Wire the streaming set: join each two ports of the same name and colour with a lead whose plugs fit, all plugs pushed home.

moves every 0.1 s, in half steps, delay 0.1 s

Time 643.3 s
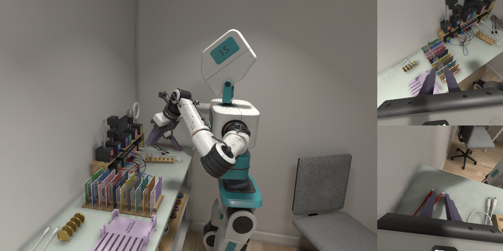C517 R491692716557582501501500400030e515603690 L463604514453582533558500581030e525584433

R500506500
R500506500
R500508500
R500500500
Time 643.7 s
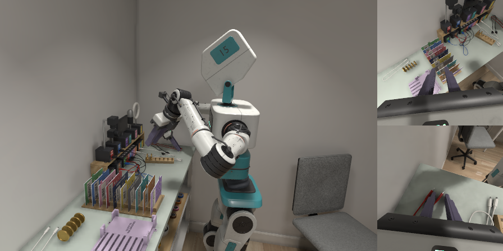C517 R491693716557582501501500400029e514604690 L463604514453582533558500581030e525584433

hold
hold
hold
hold
hold
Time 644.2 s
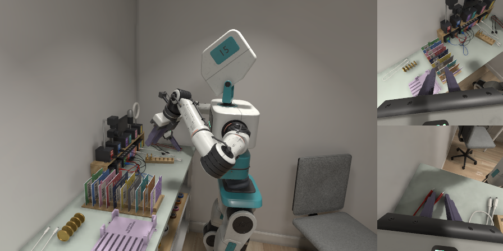C517 R491693716557582501501500400029e515604690 L463604514453582533558500581030e525584433

R500500500500500500470
hold
hold
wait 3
R500498500
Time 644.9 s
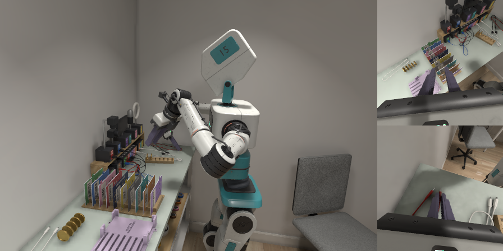C517 R491693716557582501501500400008e515604690 L463604514453582533558500581030e525584433

R500490500
R498480499500496500500
R497466497500488500500
R493456495500480500500
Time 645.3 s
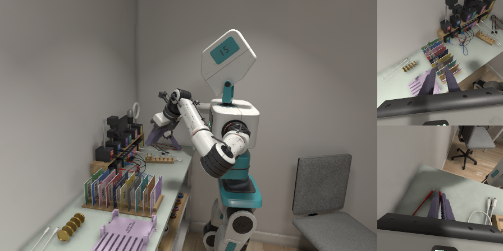C517 R491690716557582502504500400007e517601692 L463604514453582533558500581030e525584433

R491462492500474500500
R489474491498468499500
R489484491498464499500
R487486490500462500500
